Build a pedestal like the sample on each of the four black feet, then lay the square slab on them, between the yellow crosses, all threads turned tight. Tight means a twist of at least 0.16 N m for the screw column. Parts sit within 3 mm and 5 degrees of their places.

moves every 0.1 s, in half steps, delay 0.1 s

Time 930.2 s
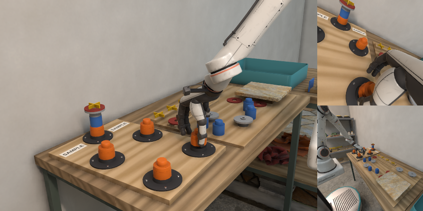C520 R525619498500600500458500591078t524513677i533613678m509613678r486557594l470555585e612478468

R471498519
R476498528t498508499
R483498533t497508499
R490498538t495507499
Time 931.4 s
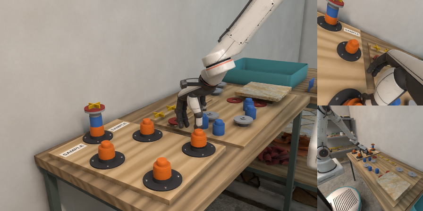C520 R528620513500600499459500591068t517523676i533613678m509613678r486557594l470555585e614478473

R531502473t501489501
R523500469t503491501
R513500467t505493501
R505500464t506497500
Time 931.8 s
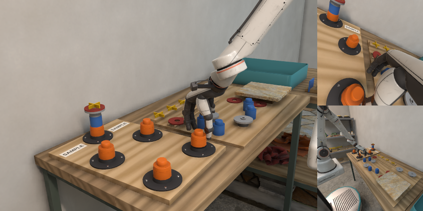C520 R533620506500600500458500591078t516514677i533613678m509613678r486557594l470555585e618476470

R497500466t507499500
R490500467t506501500
R490500458t506503500
R494498452t504504500
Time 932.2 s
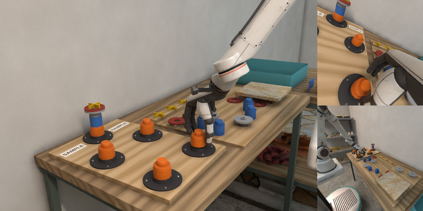C520 R531620498500600500458500591079t523513677i533613678m509613678r486557594l470555585e617477468

R497498468t500505500
R499500489t498506500
R503500501
hold
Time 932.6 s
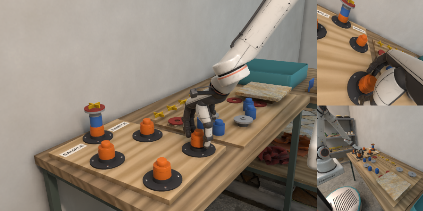C520 R531620494500600500458500591073t522519677i533613678m509613678r486557594l470555585e616477466

hold
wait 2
R504498503
hold
hold
